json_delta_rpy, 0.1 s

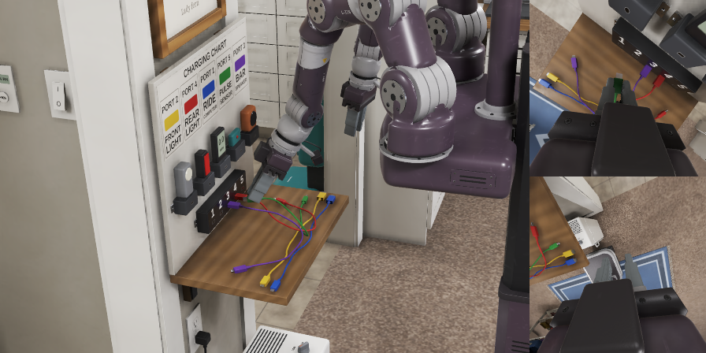R 349 -347 130, 18 -2 -98, -17 -99 -1, 27. L 465 39 122, 46 22 -86, 42 -91 0, 16. Base. Camera -161 1501 983, 34 -82 -46, -93 -36 -4

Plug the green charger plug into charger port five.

{"left": {"position": {"x": 4.5, "y": -20.7, "z": -3.6}, "rotation": {"roll": -0.1, "pitch": 0.1, "yaw": -3.2}, "grip": 0.00}}
